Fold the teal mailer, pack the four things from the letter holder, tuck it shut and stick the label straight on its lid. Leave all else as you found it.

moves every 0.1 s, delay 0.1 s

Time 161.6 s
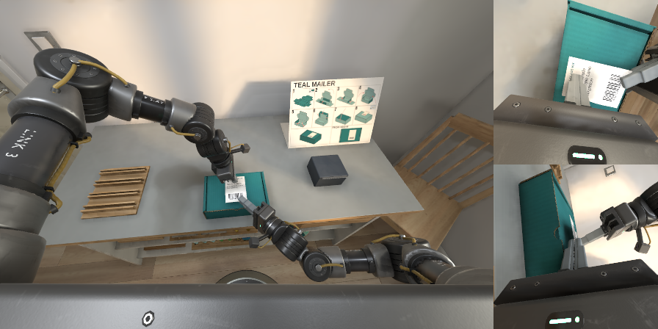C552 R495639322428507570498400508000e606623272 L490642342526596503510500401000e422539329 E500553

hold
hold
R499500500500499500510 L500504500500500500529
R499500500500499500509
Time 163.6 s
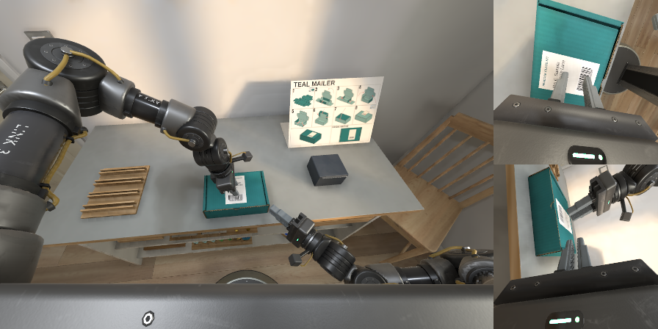C552 R523630310428507569499400509008e630610263 L492638330525597504511501401029e422536329 E500553

R510496498e509491495 L500516498
R501499500 L499509501
L498504500
hold
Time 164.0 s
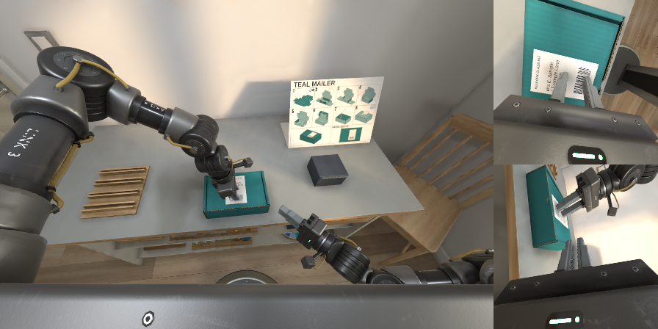C552 R528628308428507569499400509008e636604259 L492642328526597503510501401029e424539329 E500553

hold
hold
hold
R499500500500500500522 L495487500
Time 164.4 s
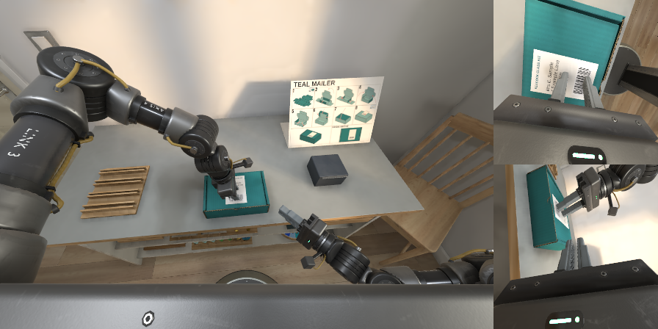C552 R528628308428507569499400509008e636604259 L492642328526597504510501401029e423539329 E500553

L490472499
L480465498
L469472494
L457480492
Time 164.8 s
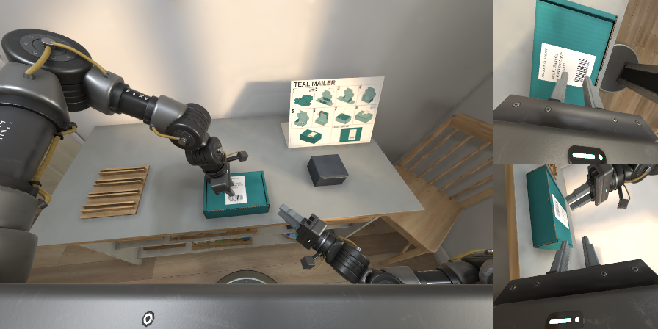C552 R528628308428507569499400509030e636605259 L487632327525597503511501401029e419532328 E500553

L451485491e450485482
L447487491e448486478
L448487491e449488475
L448487491e448490471
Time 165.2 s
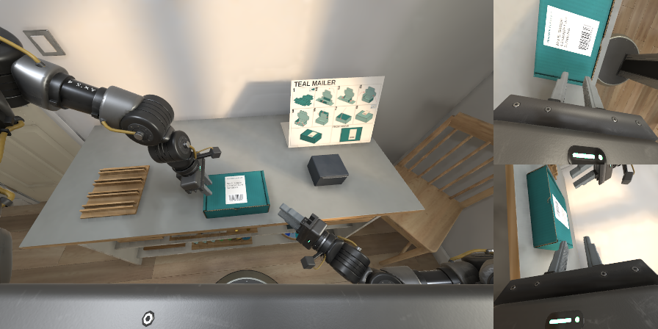C552 R528628308428507569499400509030e637604259 L470626324526597503511501401029e400526321 E500553

L452488491e451492469
R500500500 L469492493e470495479
L487497497
hold
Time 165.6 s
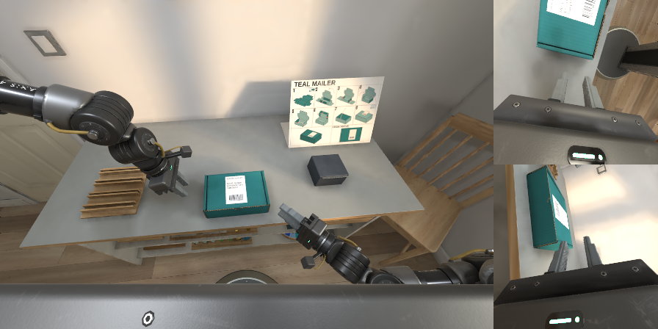C552 R528628308428507569499400509030e637605260 L452621321526597504510501401029e383523310 E500553

hold
L501500501
hold
hold
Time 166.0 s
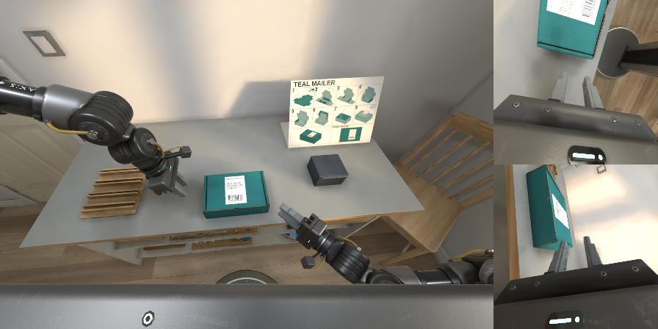C552 R528628308428507569499400509030e636604259 L452622321525597503510501401029e382523310 E500553

hold
hold
hold
hold
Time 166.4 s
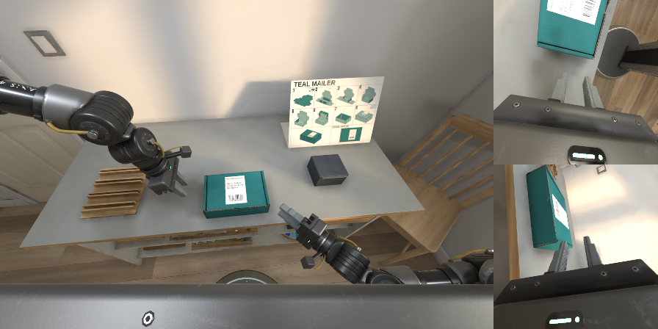C552 R528628308428507569499400509030e636604259 L452622321525597503510501401029e382523310 E500553

hold
hold
hold
hold
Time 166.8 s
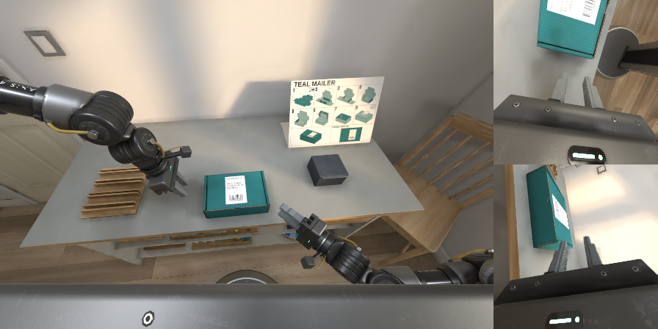C552 R528628308428507569499400509030e636604259 L452622321525597503510501401029e382523310 E500553

hold
hold
hold
hold
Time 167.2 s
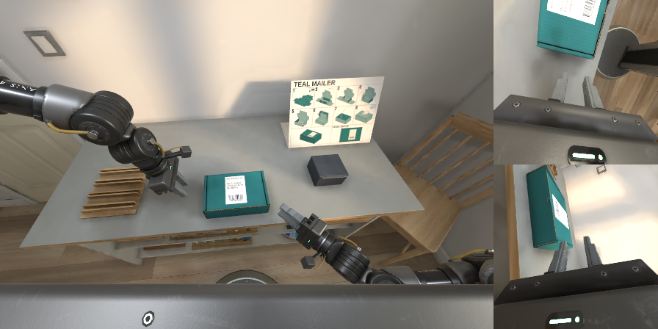C552 R528628308428507569499400509030e636604259 L452622321525597503510501401029e382523310 E500553

done
